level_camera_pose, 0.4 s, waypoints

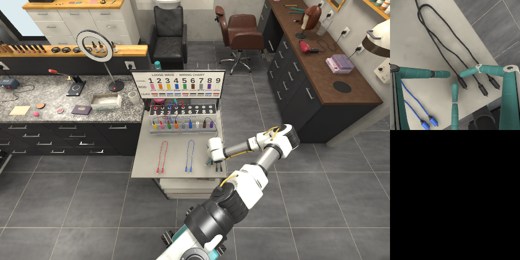R 118 1163 477, 1 100 10, 36 9 -93, 25, tips 0 -19 167, 16 9 168, -16 9 167. Base. Head -42 57. Camera 2044, 0 85 53, 100 0 0
R530791369501600510536509407025t500500500i500500500m500500500 B500500500 E500500

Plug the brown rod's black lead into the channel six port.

R529797367500600500536500407013t500507500i494497500m505497500 B500501500
